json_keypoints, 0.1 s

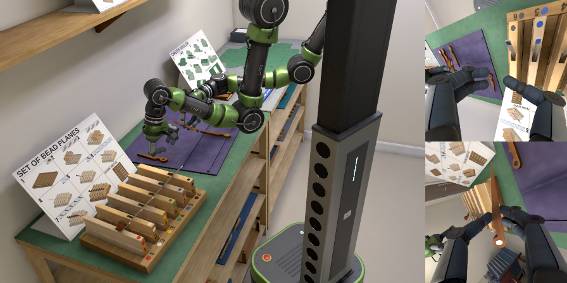R 365 389 192, -15 74 -66, 7 -66 -75, 10, tips 0 -13 145, 12 13 147, -12 15 146. L 213 558 238, 21 -38 -90, -18 89 -41, 21, tips 0 20 129, 12 -18 131, -12 -18 131. Base. Camera -782 1038 972, 69 -47 -55, -60 -80 -8
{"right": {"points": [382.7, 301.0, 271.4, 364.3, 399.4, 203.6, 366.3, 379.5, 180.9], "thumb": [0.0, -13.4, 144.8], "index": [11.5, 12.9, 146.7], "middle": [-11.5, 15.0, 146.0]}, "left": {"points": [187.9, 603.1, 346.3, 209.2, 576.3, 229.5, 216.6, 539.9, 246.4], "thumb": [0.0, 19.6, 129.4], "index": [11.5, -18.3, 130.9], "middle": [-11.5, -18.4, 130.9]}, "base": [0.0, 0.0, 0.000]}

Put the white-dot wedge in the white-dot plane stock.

{"right": {"points": [350.6, 348.6, 272.6, 335.0, 452.4, 213.6, 334.8, 441.1, 197.1], "thumb": [0.0, 1.7, 138.6], "index": [11.5, -0.8, 141.5], "middle": [-11.5, 2.1, 141.1]}, "left": {"points": [182.3, 577.1, 349.7, 223.6, 549.4, 238.7, 227.6, 513.1, 256.6], "thumb": [0.0, 19.4, 129.4], "index": [11.5, -17.5, 130.9], "middle": [-11.5, -17.7, 130.9]}}
